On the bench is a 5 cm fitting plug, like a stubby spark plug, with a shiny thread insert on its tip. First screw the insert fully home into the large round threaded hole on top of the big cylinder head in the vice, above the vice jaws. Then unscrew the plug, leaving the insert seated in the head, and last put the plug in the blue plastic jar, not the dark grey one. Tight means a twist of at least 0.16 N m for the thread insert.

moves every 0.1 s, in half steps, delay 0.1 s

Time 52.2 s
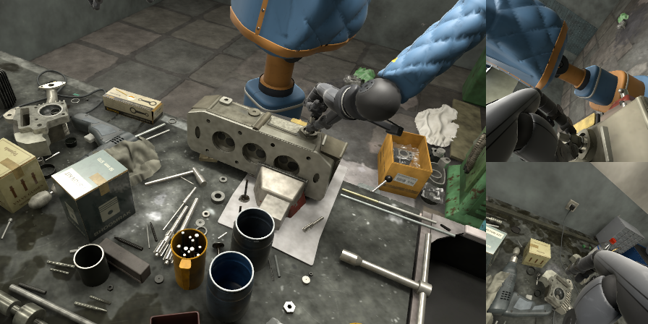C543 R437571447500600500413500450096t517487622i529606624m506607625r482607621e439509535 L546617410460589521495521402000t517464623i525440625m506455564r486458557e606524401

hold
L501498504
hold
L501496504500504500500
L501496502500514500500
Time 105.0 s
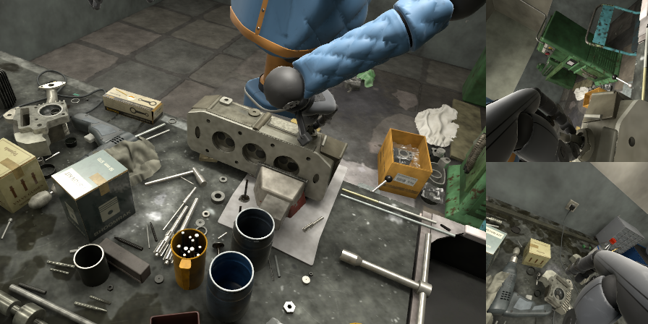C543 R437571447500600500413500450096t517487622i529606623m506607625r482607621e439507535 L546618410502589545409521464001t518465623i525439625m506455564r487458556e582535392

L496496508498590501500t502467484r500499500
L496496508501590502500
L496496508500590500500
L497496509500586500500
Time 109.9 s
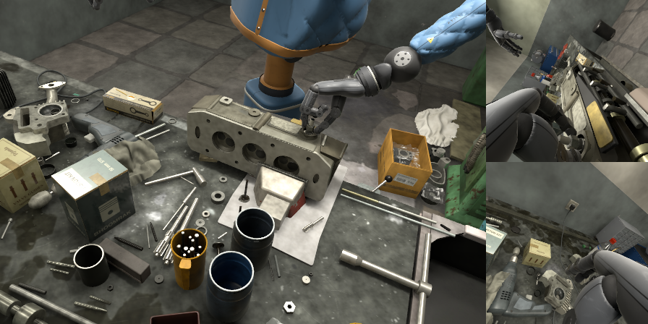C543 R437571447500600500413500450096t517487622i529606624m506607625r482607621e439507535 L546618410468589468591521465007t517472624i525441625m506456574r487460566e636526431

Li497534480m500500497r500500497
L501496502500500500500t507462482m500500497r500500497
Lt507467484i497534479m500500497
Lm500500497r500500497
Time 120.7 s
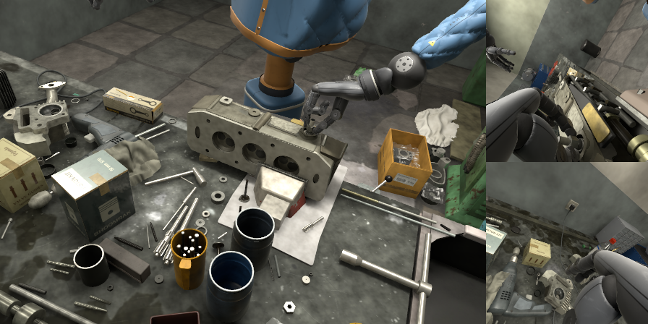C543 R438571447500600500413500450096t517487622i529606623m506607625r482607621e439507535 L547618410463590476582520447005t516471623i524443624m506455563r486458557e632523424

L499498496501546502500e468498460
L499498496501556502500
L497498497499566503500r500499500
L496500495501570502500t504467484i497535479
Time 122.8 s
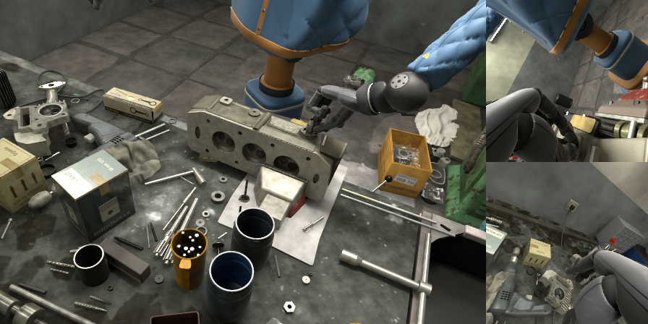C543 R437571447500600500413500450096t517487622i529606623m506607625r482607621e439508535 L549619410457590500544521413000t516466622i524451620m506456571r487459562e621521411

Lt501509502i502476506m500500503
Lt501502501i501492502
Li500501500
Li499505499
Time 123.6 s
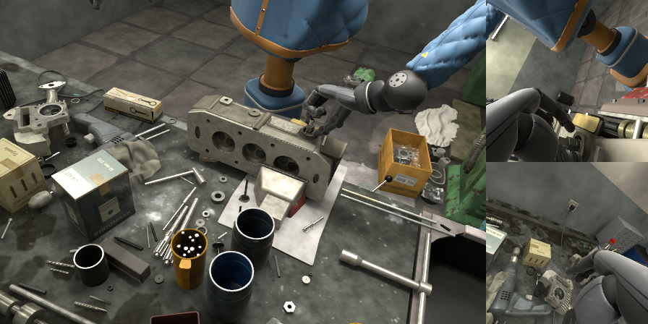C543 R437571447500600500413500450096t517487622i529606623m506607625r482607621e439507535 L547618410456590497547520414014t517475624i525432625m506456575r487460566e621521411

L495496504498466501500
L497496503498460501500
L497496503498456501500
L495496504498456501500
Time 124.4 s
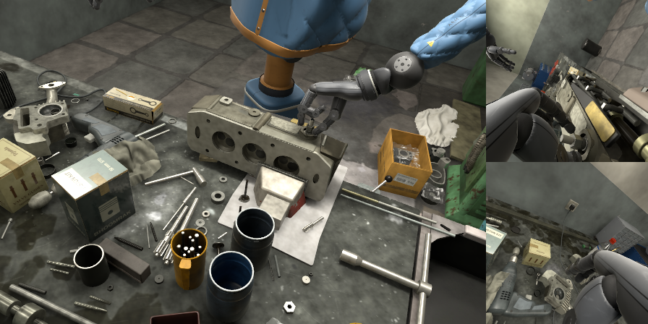C543 R437571447500600500413500450096t517487622i529606623m506607625r482607621e439507535 L545618409463589473585520451013t517475624i525434625m506456575r487460566e631522423

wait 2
L501498504
Lt500497500i500502500
L503498503t501495499i500506498m500500499
L506498504500504500500t500499500i500502500m500499500
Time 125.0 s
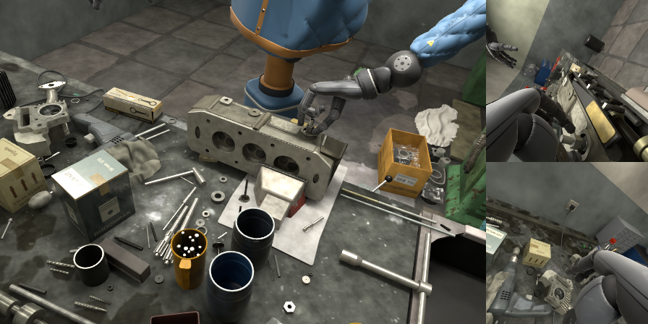C543 R437571447500600500413500450096t517487622i529606623m506607625r482607621e439508535 L545618409464589472586520452012t516474624i525434625m506456575r487460566e632523424

L508500506t500498500m500499500
L508500504500504500500m500500501
Li500499500
hold
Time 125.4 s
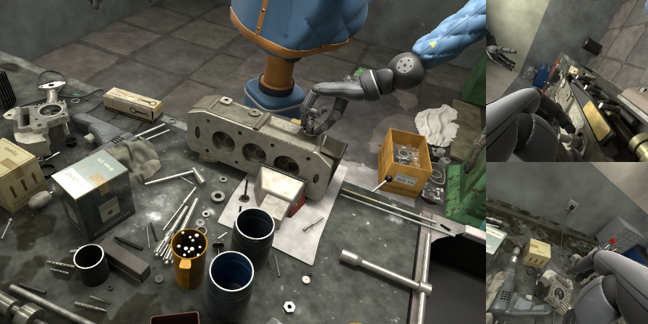C543 R437571447500600500413500450096t517487622i529606623m506607625r482607621e439508535 L547618410463589473584520450010t517472624i525436625m506456575r487460566e632523424

hold
Lt500495500i499506500
Li499505500
Lt500495500i499506500
Lt501495498i500505498m500500499
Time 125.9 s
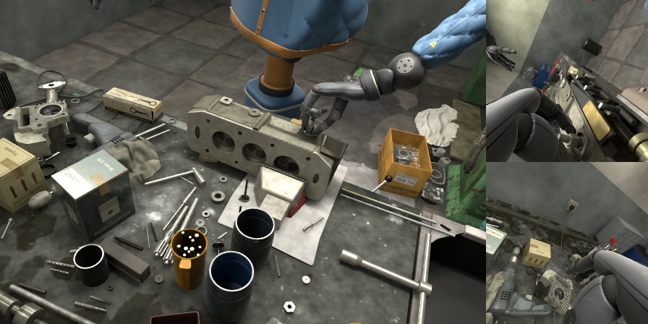C543 R437571447500600500413500450096t517487622i529606623m506607625r482607621e439508535 L547618410463589473584520450006t516470624i525439626m506456575r487460566e632523424

Lt502484495i499516494m500500497r500499498
Lt504471488i498527486r500500497
Lt505462482i497535480m500500497
Lt506462482m500500497r500500497
Lt506461481i497534480m500500497r500500497
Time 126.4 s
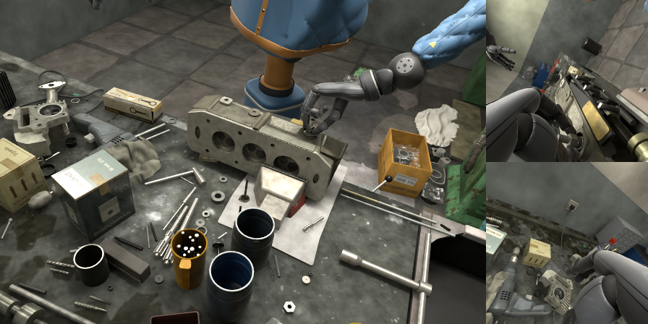C543 R437571447500600500413500450096t517487622i529606623m506607625r482607621e439508535 L547618410463589473584520450004t515469624i525441624m506456572r487460564e632523424

Lt507461481m500500497
Lm500500497r500500497
Lm500500497
Lm500500497r500499497
Lm500500497
Lm500500497r500499498
Lr500499499
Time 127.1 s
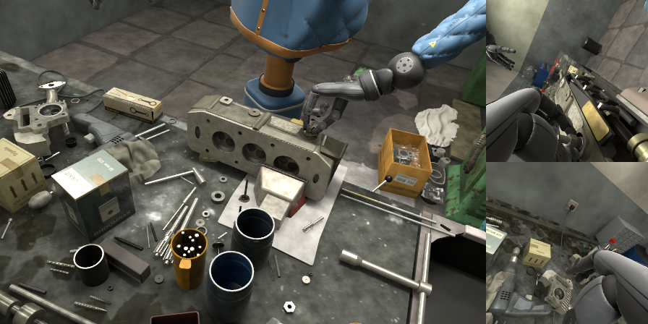C543 R437571447500600500413500450096t517487622i529606623m506607625r482607621e439508535 L547618410464589473585520450004t515469624i525441624m506456566r487459558e632523424

Lm500499498r500499499
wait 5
L501496502498502501500
hold
hold
L501496502501514502500
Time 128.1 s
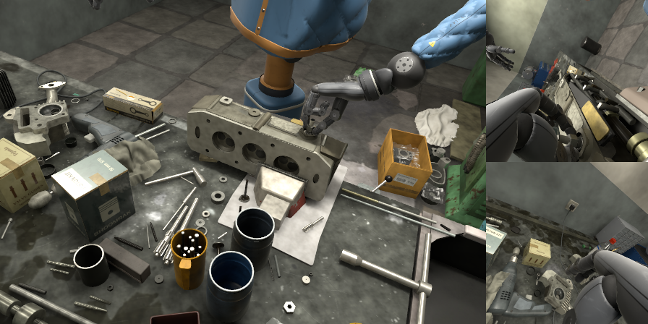C543 R437571447500600500413500450096t517487622i529606623m506607625r482607621e439508535 L547618410464589473584519450004t515469624i525441624m506455563r487458557e632523424

L500496500501526502500
L499496498501530502500e478494472
L497496499501530502500
L497496499499520503500
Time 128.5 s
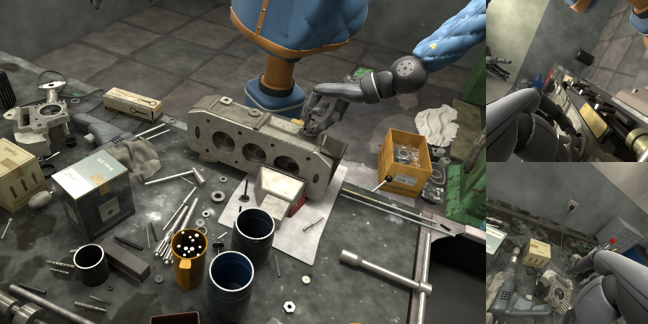C543 R437571447500600500413500450096t517487622i529606623m506607625r482607621e439508535 L547618410460589479576519439005t516469624i525441624m506455563r487458557e629521420

R501498502 Li497534479r500499499
L496498501501504502500
hold
hold
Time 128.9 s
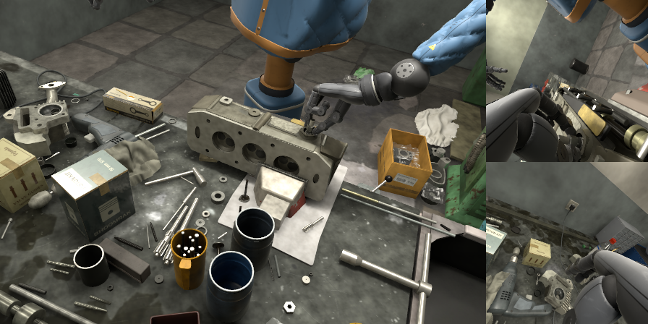C543 R438571447500600500413500450096t517487622i529606623m506607625r482607621e439508535 L547618410459589481572519433005t517469624i525441625m506455563r486457556e627520418

L501498502500500500500
hold
hold
hold
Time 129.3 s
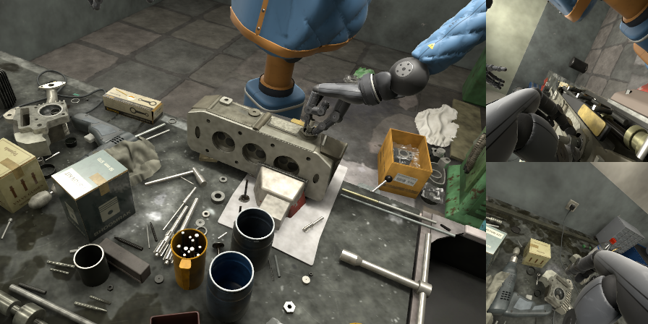C543 R437571447500600500413500450096t517487622i529606623m506607625r482607621e439508535 L547618410460590481573518434005t517469624i525441625m506455563r486457556e627520418

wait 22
Li497535479
hold
hold
hold
hold
hold
hold
hold
hold
hold
hold
hold
hold
hold
hold
hold
Lt503479493i499519492
Lt499500500i500501500
Lt500501500i500499500
Lt500502500i500499500
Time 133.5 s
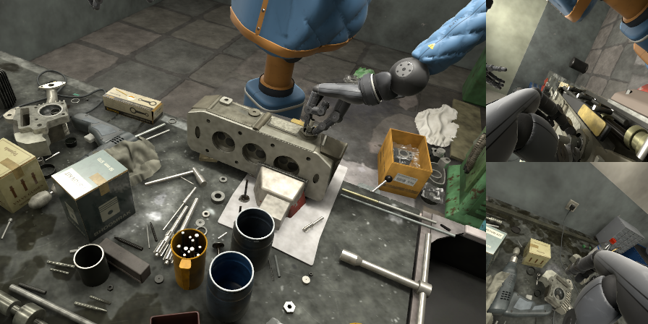C543 R437571447500600500413500450096t517487622i529606623m506607625r482607621e439508535 L547618410460590481573518434006t517469624i525440625m506455563r486457556e627520418

Lt500502499i500499499
Lt500503500i500499500
Lt500504500i500497499
hold
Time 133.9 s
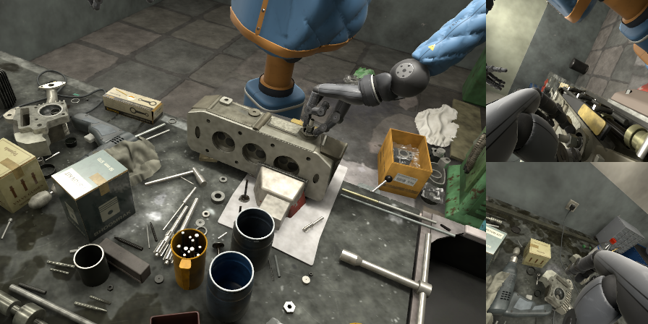C543 R437571447500600500413500450096t517487622i529606623m506607625r482607621e439508535 L547618410459589481572519433009t517472623i525437625m506455563r486457556e627520418

hold
Li500500501m500501504r500501503
L499496504500498500500t500499500i500501501m500500506r500501505
L499494504500492500500t500498500m500500506r500501505
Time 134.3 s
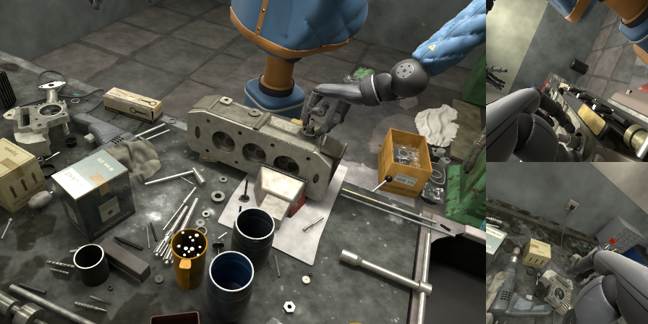C543 R437571447500600500413500450096t517487622i529606623m506607625r482607621e439508535 L547618410459589482572519433013t517474624i525435624m506455564r486457556e627520418

L499494503501484502500m500500506r500501505
L499494503501478502500t500498500m500500505r500501505
L499494504501478502500m500501505r500501505
L501494502501482502500
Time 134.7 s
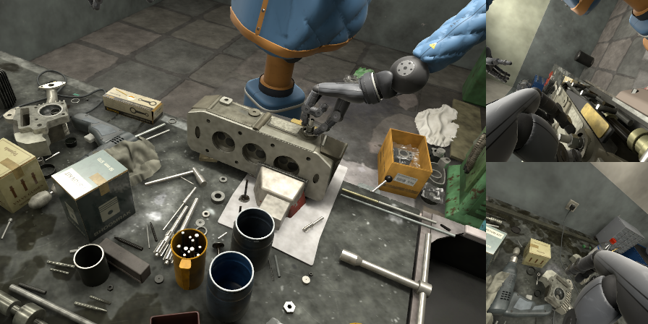C543 R437571447500600500413500450096t517487622i529606623m506607625r482607621e439508535 L547618410461589478579520441011t517473624i525436625m506456572r487459563e630521421

L499496503501490502500r500501502
hold
L501496502
hold
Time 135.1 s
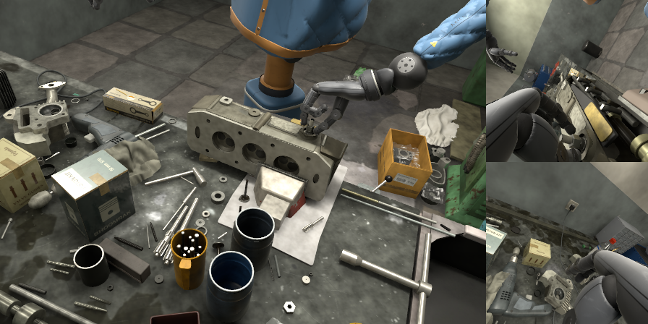C543 R437571447500600500413500450096t517487622i529606623m506607625r482607621e439508535 L546617410462589475583521449010t517472624i525436625m506456575r487460567e632522424

hold
L501498504t500495500i500506500
L501498504500502500500
L503498503500504500500t500495500i500506500
L503498501500504500500i500501499
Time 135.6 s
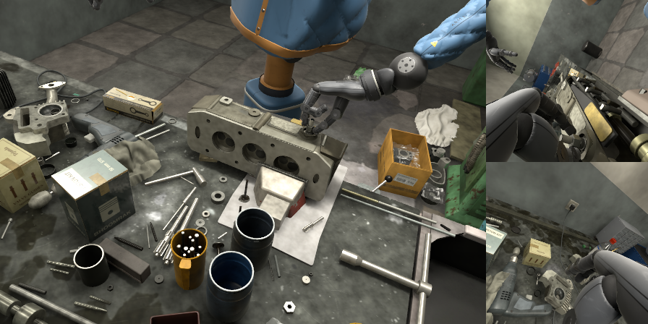C543 R438571447500600500413500450096t517487622i529606623m506607625r482607621e439508535 L547617410462589475583521448005t517469624i525439626m506456575r487460567e632522424

L501498502500504500500t501487496i499516494m500500499r500500499
L501498502498504501500t503474489i498529486m500500497r500500497
L501496502498504501500t505464482i497537478
L503496501500504500500m500500497r500500497
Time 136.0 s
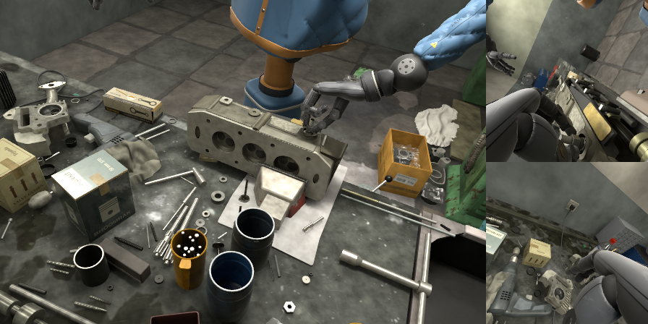C543 R437571447500600500413500450096t517487622i529606623m506607625r482607621e439508535 L547618410461589476581521445001t516466623i525441625m506456574r487460566e631522423

Li497537478m500500497r500500497
Lm500500497r500500497
L501496502m500500497r500500497
hold
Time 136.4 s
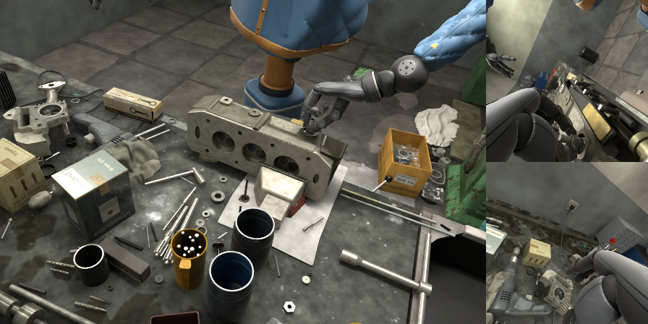C543 R437571447500600500413500450096t517487622i529606623m506607625r482607621e439508535 L547618410460589477580521444000t515464623i525441625m506456570r487460562e631522422

L501496502497502499500t508467483m500500497r500500497
L501496502499514498500
L500496500500528500500
L502496499500532500500i497537477m500500497r500499499
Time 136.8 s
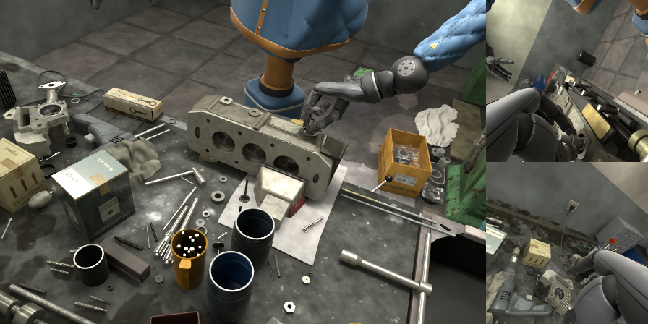C543 R437571447500600500413500450096t517487622i529606623m506607625r482607621e439508535 L547618410459589480576521439000t516465623i525441625m506456566r487460558e629521421

L501496502500530500500
L501496502500518500500
Lm500499499r500499499
hold
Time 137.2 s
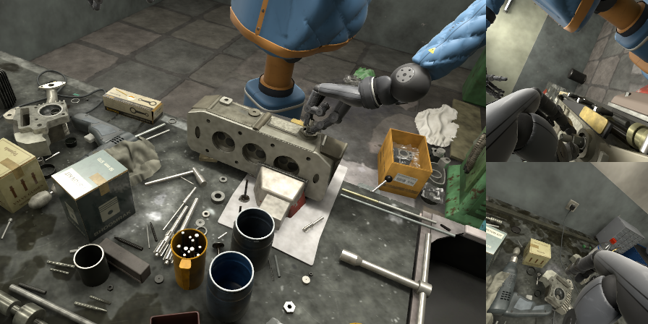C543 R437571447500600500413500450096t517487622i529606623m506607625r482607621e439508535 L547617409456589487565522427000t518465623i525440625m506456564r487459558e625520416

hold
L501498504498512501500
L501496502498522501500
L501496502500524500500
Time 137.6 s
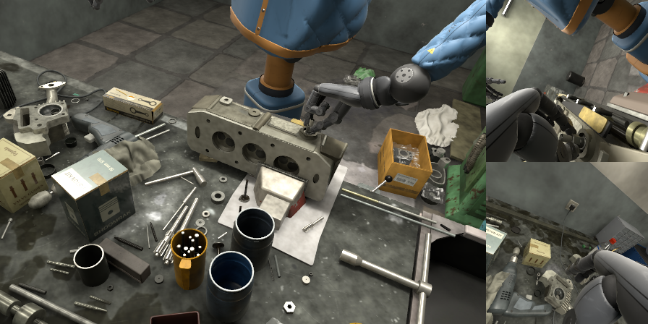C543 R437571447500600500413500450096t517487622i529606623m506607625r482607621e439508535 L547617410455589489561521423001t518465623i525440625m506455563r487458557e624520415

L501498502500522500500
L501498502500516500500
hold
hold
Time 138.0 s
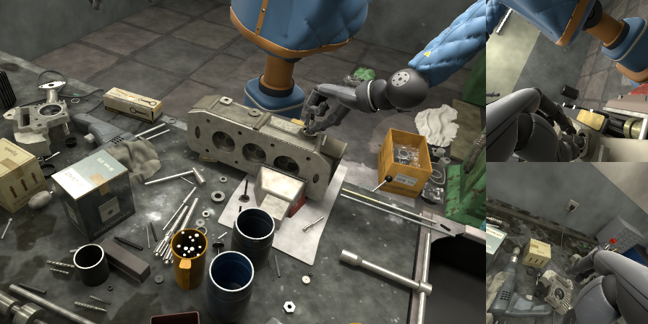C543 R437571447500600500413500450096t517487622i529606623m506607625r482607621e439508535 L546617409454589495551521417001t518465623i525440625m506455563r487458557e621521412

L501496504500512500500
L501496502500520500500t504467484r500499500
L501498502500524500500
L501498502500522500500
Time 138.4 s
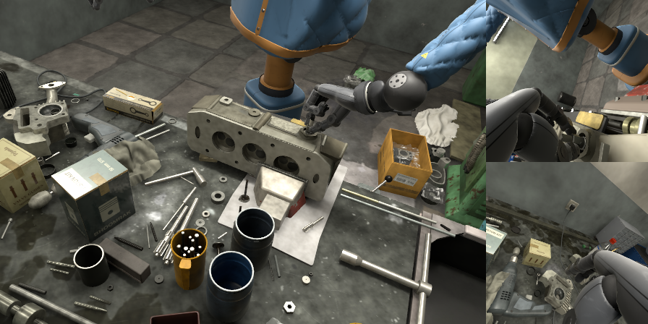C543 R437571447500600500413500450096t517487622i529606623m506607625r482607621e439508535 L546617410454589499543521412001t518465623i525440625m506455563r487458557e620521411

L501496502499514498500
hold
hold
L501498502500518500500
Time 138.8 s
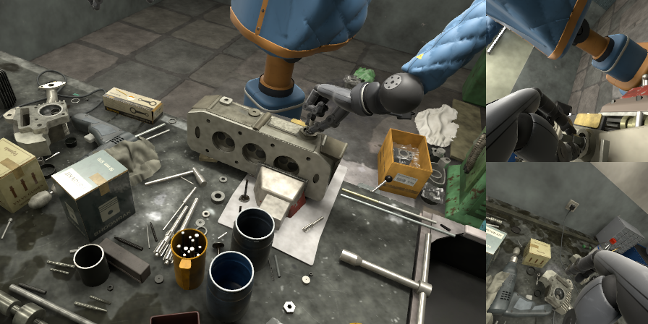C543 R437571447500600500413500450096t517487622i529606623m506607625r482607621e439508535 L546617410455589502536521409001t518465623i525440625m506455563r486457557e618522409

L501498502501536502500
L498498501500552500500
L498498501500564500500
L498498501500576500500
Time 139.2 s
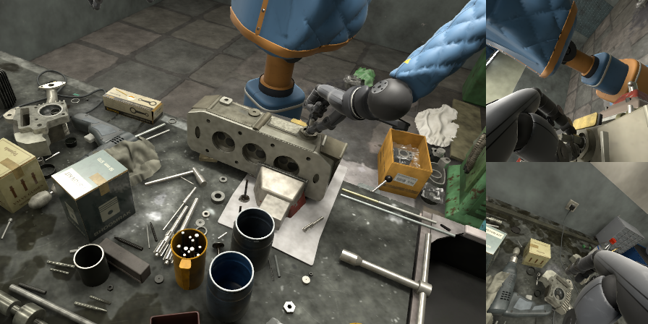C543 R437571447500600500413500450096t517487622i529606623m506607625r482607621e439508535 L546617410457589516508521403001t518465623i525440625m506455563r486457557e613524405

L496498501500584500500
L496498501500586500500t503467484
L494498502498586501500
L495498504497586499500e422524474
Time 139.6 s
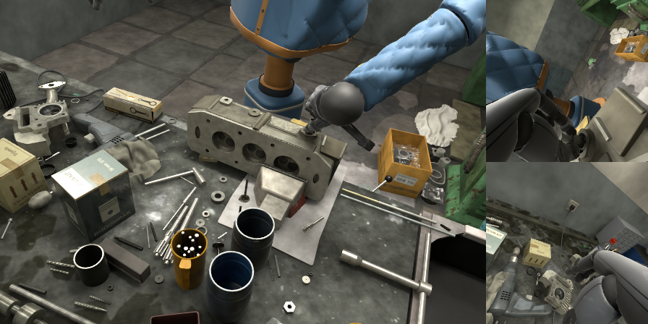C543 R437571447500600500413500450096t517487622i529606623m506607625r482607621e439508535 L546618410474589538449521417001t518465623i525440625m506455563r486457557e598532397

L495498504499586498500
L495498504500586500500
L496498506500586500500
L496498506500586500500
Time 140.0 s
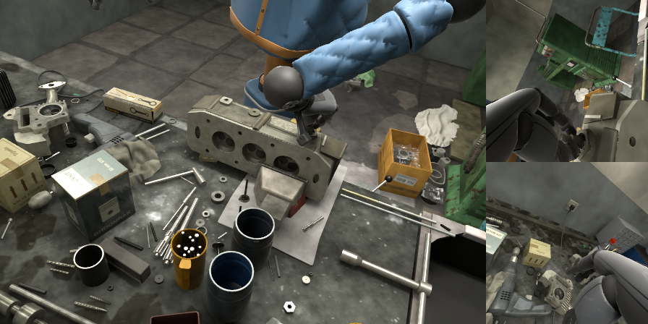C543 R437571447500600500413500450096t517487622i529606623m506607625r482607621e439507535 L546618410503589546409521465001t518465623i525440625m506455563r486457557e583536393

L496498508500586500500
L496496508498586501500e448506496
L496498508498586501500e450494496
L499498509500586500500
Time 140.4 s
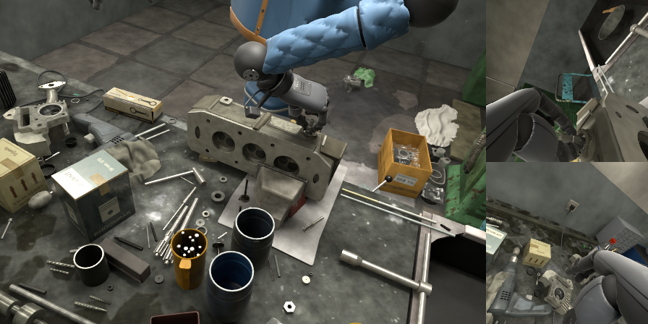C543 R437571447500600500413500450096t517487622i529606623m506607625r482607621e439507535 L546618411530589535406521528001t517465623i525440625m506455563r486457557e572539391

L499496509500582500500
L500496506500562500500e475498500
L500496506500538500500
L499496504500518500500
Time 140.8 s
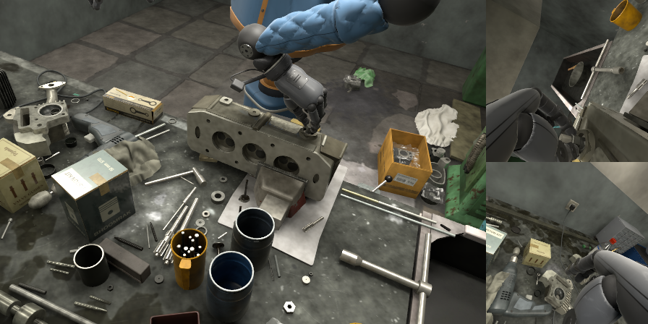C543 R437571447500600500413500450096t517487622i529606623m506607625r482607621e439507535 L546618411544589515433521571001t517465623i525440625m506455563r486457557e564539391

hold
hold
Lt502475489i497530484
L501496504501498502500t500491497i499511496
L501496504501496502500t500501500i500499500
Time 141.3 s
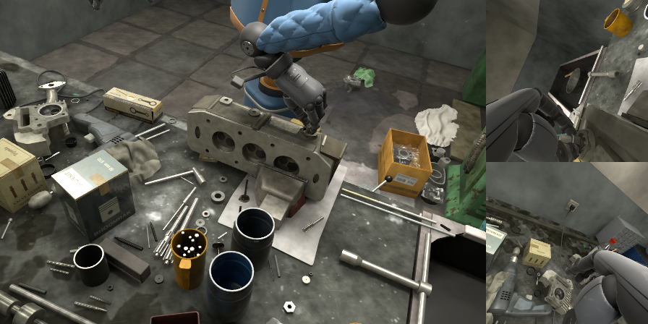C543 R437571447500600500413500450096t517487622i529606623m506607625r482607621e439507535 L546618411544589513436521574001t517465623i525440625m506455563r486457557e563539391

L501496502500490500500t500501500i500499500
L501498502498482501500t500502500i500499500
L501498502498468501500t500502500i500499500
L502498499500438500500t500505500i500496499m500500502r500501501
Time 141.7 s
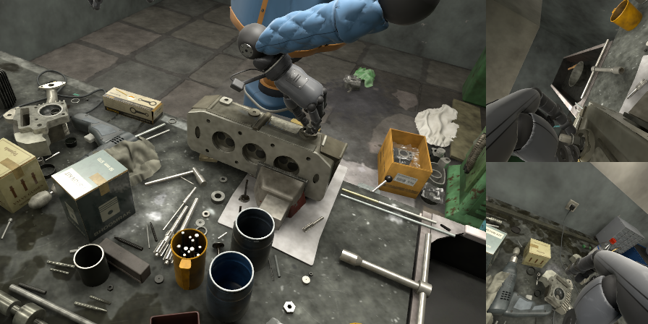C543 R437571447500600500413500450096t517487622i529606623m506607625r482607621e439507535 L546618411542589517428521566005t517467623i525437626m506455563r486457557e564538391

L503498497500410500500i500497499m500501506r500501505
L505496496500398500500i500498499m500502507
L506496498500398500500t500501501i500501500m500501507r500501505
L506496498500398500500m500500506r500501505
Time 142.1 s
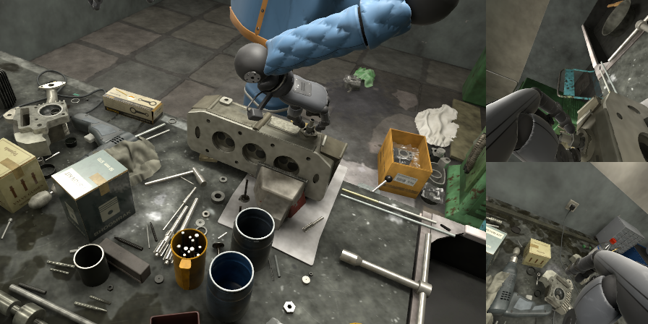C543 R437571447500600500413500450096t517487622i529606623m506607625r482607621e439507535 L546618410521589540402521505010t517472623i525434625m506457569r487458561e572538391

L506498500501398502500r500501505
L507498502501398502500
L507496502500398500500m500500501
L508496504500398500500
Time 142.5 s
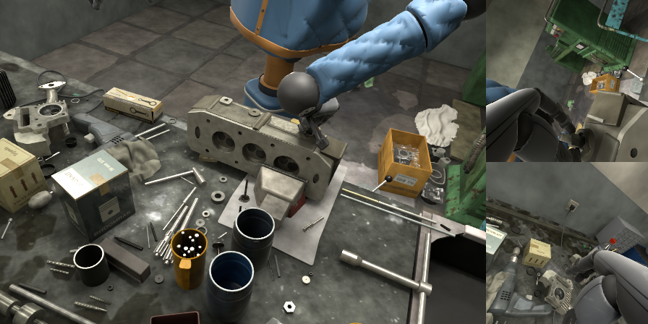C543 R437571447500600500413500450096t517487622i529606623m506607625r482607621e439507535 L546618410486589543428521434009t517472624i525436625m506456574r487460566e587535393

L508496506501398502500
L507496508501398502500
L508496510501398502500e591464550
L506498511501398502500e590468561
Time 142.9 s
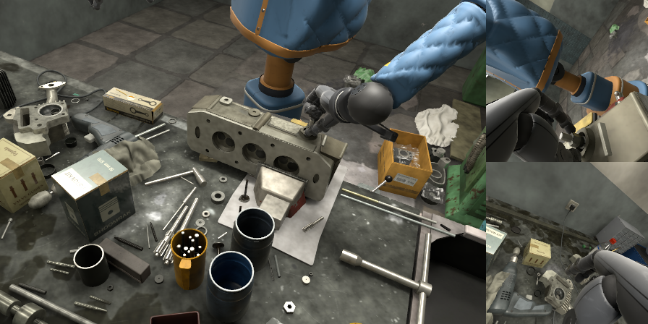C543 R438571447500600500413500450096t517487622i529606623m506607625r482607621e439507535 L546618409460589520497521402009t517472624i525435625m506457574r487460567e606528401

L504496511501398502500e581474566
L502496512499398503500e574478570
L502498512498402501500e573496579
L502498512500430500500e553510562
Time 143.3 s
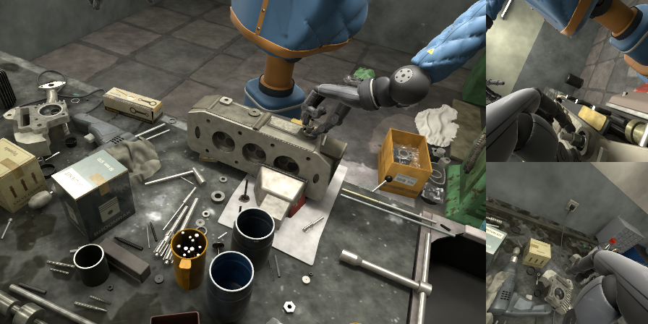C543 R437571447500600500413500450096t517487622i529606623m506607625r482607621e439508535 L547618409457589485568521430009t517472624i525435625m506457574r487460567e625521415

L499496511501462502500
L498496507501484502500
hold
hold
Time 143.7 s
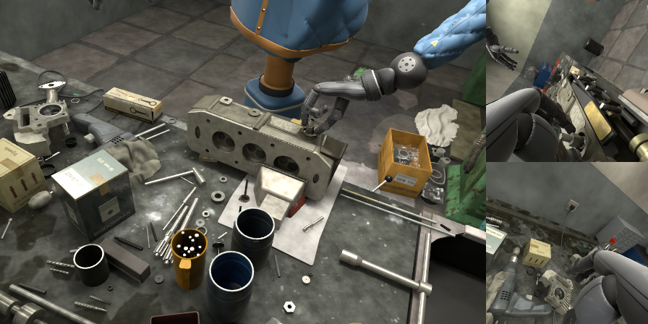C543 R437571447500600500413500450096t517487622i529606623m506607625r482607621e439508535 L547618409463589474585521451009t517472624i525435625m506457574r487460567e633523425

L500498506
hold
Lt500497500i500504500
Lt500494500i500506500
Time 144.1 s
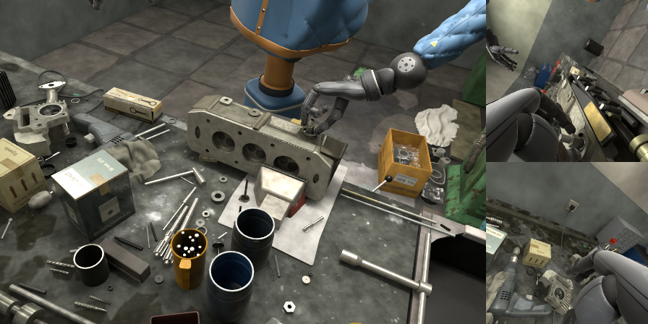C543 R438571447500600500413500450096t517487622i529606623m506607625r482607621e439508535 L547618410462589474584521451009t517472624i525436625m506457574r487460567e633523425

Li500506500
Lt500494500i500502500
Lt500498499i500504499
Lt502485495i499517494m500500499r500500499
Lt504472488i498530485m500500497r500500497
